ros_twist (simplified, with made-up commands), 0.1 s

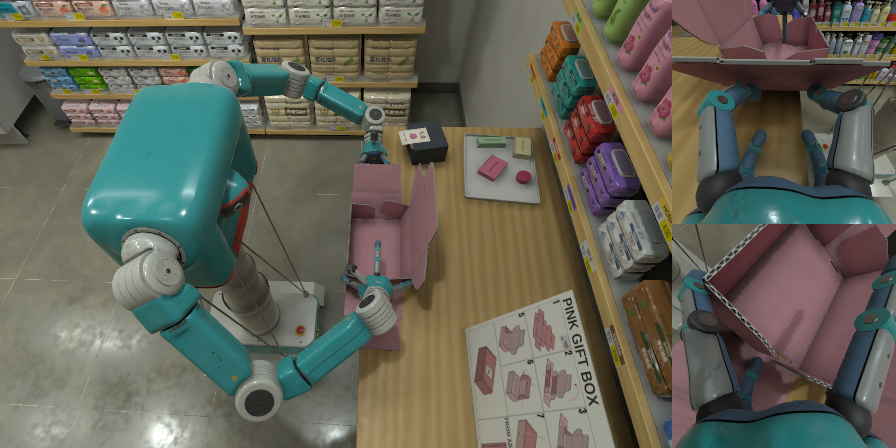R 463 -117 906, 2 72 -70, 100 -3 -1, 126, tips 0 -86 116, 100 0 105, 0 94 110, -47 0 123. L 456 210 906, 2 -97 -26, -71 -20 68, 68, tips 0 41 123, 40 0 123, 0 -40 123, -40 0 123. Base. Camera 430 -581 1891, -7 54 -84, 100 6 -5

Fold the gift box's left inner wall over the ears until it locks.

right_twist: {linear: {x: 0.000, y: 0.000, z: 0.000}, angular: {x: 0.00, y: 0.00, z: 0.00}}
right_gripper: {position: 0.126}
right_thumb: {thumb_x: 0.000, thumb_y: 0.000, thumb_z: 0.000}
right_index: {index_x: 0.000, index_y: 0.000, index_z: 0.000}
right_middle: {middle_x: 0.000, middle_y: 0.000, middle_z: 0.000}
right_ring: {ring_x: 0.000, ring_y: 0.000, ring_z: 0.000}
left_twist: {linear: {x: -0.001, y: -0.145, z: 0.025}, angular: {x: -0.22, y: -0.02, z: -0.02}}
left_gripper: {position: 0.068}
left_thumb: {thumb_x: 0.000, thumb_y: 0.000, thumb_z: 0.000}
left_index: {index_x: 0.000, index_y: 0.000, index_z: 0.000}
left_middle: {middle_x: 0.000, middle_y: 0.000, middle_z: 0.000}
left_ring: {ring_x: 0.000, ring_y: 0.000, ring_z: 0.000}
cmd_vel: {linear: {x: 0.000, y: 0.000}, angular: {z: 0.00}}
